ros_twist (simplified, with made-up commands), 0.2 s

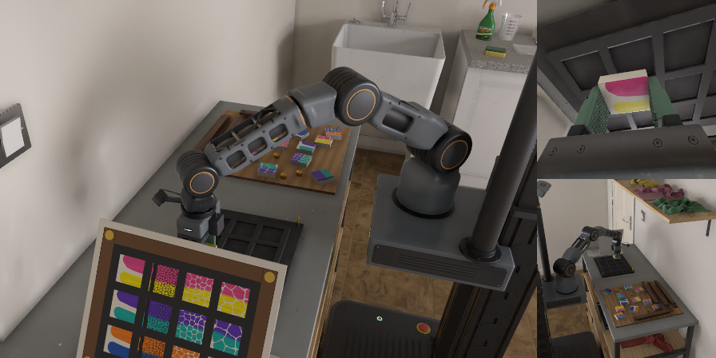R 527 362 68, 0 0 -100, -6 -100 0, 51. Base. Camera 221 1071 737, 19 -82 -54, -97 -25 4

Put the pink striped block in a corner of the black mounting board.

twist: {linear: {x: 0.062, y: 0.163, z: -0.035}, angular: {x: 0.01, y: 0.00, z: 0.23}}
gripper: {position: 0.041}
cmd_vel: {linear: {x: 0.000, y: 0.000}, angular: {z: 0.00}}
